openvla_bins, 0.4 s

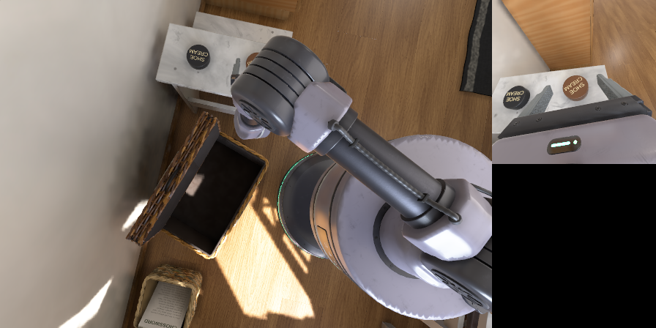R 34 -288 899, 7 -72 69, 100 9 -1, 104. Camera 1441, -1 -7 -100

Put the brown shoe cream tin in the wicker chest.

130 109 160 128 129 127 241
